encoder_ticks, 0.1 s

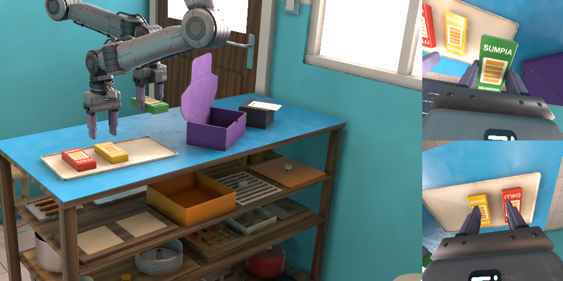R joints 6 26 -112 100 15 -73 7, -44 -52 107, 0 0 -100, -100 3 0, 55. L joints -5 16 -67 102 -17 -85 -3, 136 -25 160, 0 0 -100, 100 5 0, 57. Torso joints 741. Base. Camera -745 -1317 622, 62 70 -35, 76 -65 5
2113,2348,771,3189,2215,1216,2131,55,1993,2229,1282,3205,1860,1082,2018,57,741,0,0,2048

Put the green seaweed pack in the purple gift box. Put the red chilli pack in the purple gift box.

2114,2345,767,3187,2219,1216,2133,76,1993,2229,1282,3204,1860,1082,2018,55,741,0,0,2048
